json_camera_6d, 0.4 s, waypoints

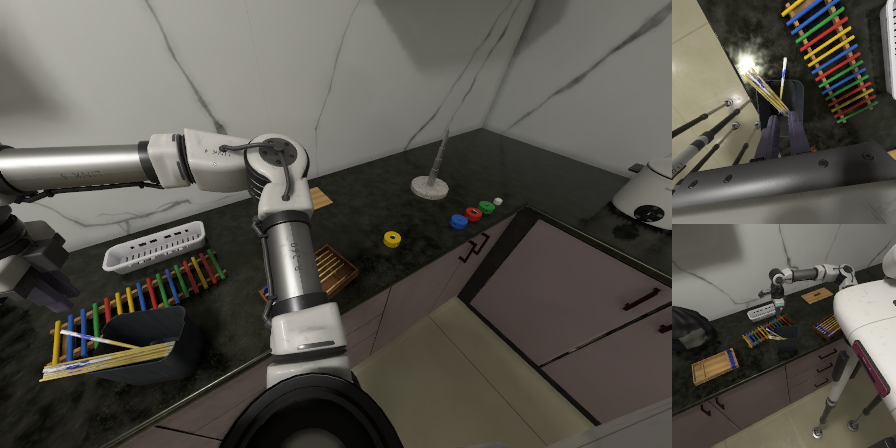R -446 122 367, -8 75 66, -35 -63 69, 14. Base. Head -14 43. Camera 1479, 0 -73 -68
{"arm": {"position": [-0.446, 0.122, 0.367], "rotation": [-0.932, 0.180, -0.315, -0.355, -0.635, 0.686], "gripper": 0.014}, "base": [0.000, 0.000, 0.000], "head": [-0.239, 0.749]}

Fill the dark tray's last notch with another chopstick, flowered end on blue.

{"arm": {"position": [-0.494, 0.132, 0.354], "rotation": [-0.950, 0.124, -0.287, -0.296, -0.654, 0.696], "gripper": 0.014}, "base": [-0.001, 0.000, 0.000], "head": [-0.239, 0.749]}
